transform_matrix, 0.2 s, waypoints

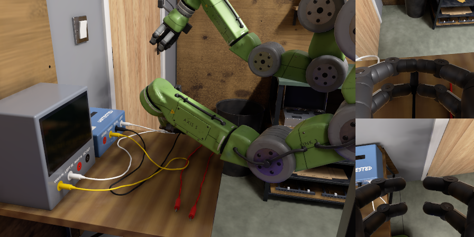R 574 -336 1132, 60 -9 -80, -14 -99 0, 19, tips 18 -18 131, 18 18 131, -18 18 130, -18 -18 130. L 451 -161 913, -11 -76 -64, -99 14 0, 0, tips 18 6 129, 18 -3 129, -18 -12 131, -18 11 130. Base. Camera 288 749 1324, 18 -91 -38, -98 -20 1
right matrix: 0.790 -0.140 0.596 0.574 -0.111 -0.990 -0.086 -0.336 0.603 0.002 -0.798 1.132; gripper: 0.019; thumb: 0.018 -0.018 0.131; index: 0.018 0.018 0.131; middle: -0.018 0.018 0.130; ring: -0.018 -0.018 0.130
left matrix: -0.086 -0.991 -0.106 0.451 -0.635 0.136 -0.761 -0.161 0.768 0.002 -0.641 0.913; gripper: 0.000; thumb: 0.018 0.006 0.129; index: 0.018 -0.003 0.129; middle: -0.018 -0.012 0.131; ring: -0.018 0.011 0.130
base: 0.000 0.000 0.000

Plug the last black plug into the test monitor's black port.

right matrix: 0.791 -0.137 0.597 0.575 -0.110 -0.991 -0.081 -0.337 0.602 -0.002 -0.798 1.133; index: 0.018 0.017 0.130; middle: -0.018 0.019 0.131; ring: -0.018 -0.019 0.131
left matrix: 0.170 -0.964 0.206 0.492 -0.607 -0.267 -0.748 -0.112 0.776 0.002 -0.631 0.933; thumb: 0.018 -0.005 0.121; index: 0.018 0.015 0.114; middle: -0.018 0.010 0.116; ring: -0.018 -0.011 0.115
